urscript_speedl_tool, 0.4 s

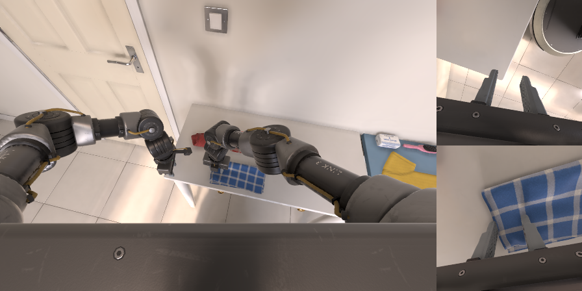R -7 843 357, 0 100 0, 97 0 -25, 39. L -194 750 318, 0 100 0, -6 0 -100, 38. Base. Head 0 60. Camera 1623, 0 87 50, 100 0 0

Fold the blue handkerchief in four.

speedl(in_tool([0.001, 0.000, 0.017, 0.00, 0.00, 0.00]), a=5) # right
rq_move(164) # right
speedl(in_tool([0.000, 0.000, 0.000, 0.00, 0.00, 0.00]), a=5) # left
rq_move(168) # left
set_base([0.000, 0.000, 0.000])
set_head([0.00, 0.00])
